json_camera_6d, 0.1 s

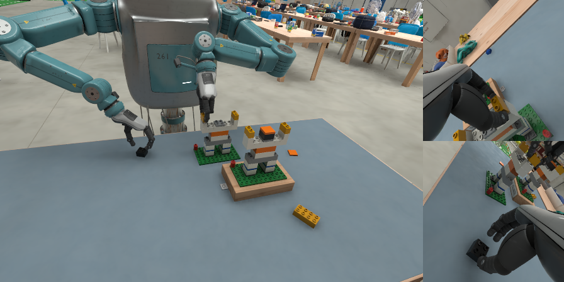R -256 11 788, -5 82 57, 99 13 -10, 40, tips 15 19 124, 24 74 125, 6 74 125. L -22 -83 726, -6 82 57, -29 -56 77, 15, tips 16 -26 124, 15 -66 125, 7 -45 62. Base. Camera 524, 6 -82 -57
{"right": {"position": [-0.256, 0.011, 0.788], "rotation": [0.155, -0.559, 0.814, 0.986, 0.132, -0.097], "gripper": 0.040, "thumb": [0.015, 0.019, 0.124], "index": [0.024, 0.074, 0.125], "middle": [0.006, 0.074, 0.125]}, "left": {"position": [-0.022, -0.083, 0.726], "rotation": [-0.955, 0.121, -0.272, -0.292, -0.561, 0.775], "gripper": 0.015, "thumb": [0.016, -0.026, 0.124], "index": [0.015, -0.066, 0.125], "middle": [0.007, -0.045, 0.062]}, "base": [0.000, 0.000, 0.000]}

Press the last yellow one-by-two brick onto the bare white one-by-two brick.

{"right": {"position": [-0.256, 0.011, 0.788], "rotation": [0.155, -0.559, 0.814, 0.986, 0.132, -0.097], "gripper": 0.041, "thumb": [0.015, 0.019, 0.124], "index": [0.024, 0.075, 0.125], "middle": [0.006, 0.075, 0.126]}, "left": {"position": [-0.023, -0.081, 0.728], "rotation": [-0.955, 0.121, -0.271, -0.291, -0.562, 0.774], "gripper": 0.000, "thumb": [0.018, -0.046, 0.118], "index": [0.018, -0.046, 0.119], "middle": [0.007, -0.045, 0.062]}, "base": [0.000, 0.000, 0.000]}
